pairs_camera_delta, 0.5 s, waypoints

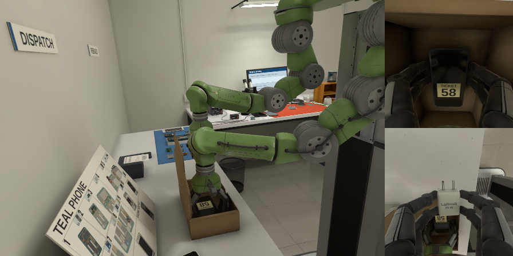R 43 110 945, 8 95 29, 98 -13 17, 36, tips 18 -26 146, 18 26 146, -18 26 146, -18 -26 146. L 52 281 784, 7 95 29, -98 13 -17, 79, tips 18 47 147, 18 -48 147, -18 -47 147, -18 47 147. Base. Camera 1320, -8 -95 -29

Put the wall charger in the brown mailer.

R: position x=+0 y=+1 z=-2 grip=-14 thumb thumb_x=+0 thumb_y=+16 thumb_z=-5 index index_x=+0 index_y=-23 index_z=-8 middle middle_x=+0 middle_y=-23 middle_z=-8 ring ring_x=+0 ring_y=+23 ring_z=-8 | L: position x=+0 y=-21 z=-7 rotation rx=+0.0 ry=+0.5 rz=+0.1 grip=+1 thumb thumb_x=+0 thumb_y=+0 thumb_z=+0 index index_x=+0 index_y=-1 index_z=+0 middle middle_x=+0 middle_y=-1 middle_z=+0 ring ring_x=+0 ring_y=+1 ring_z=+0 | base forward=+0 left=+0 turn_left=+0.0
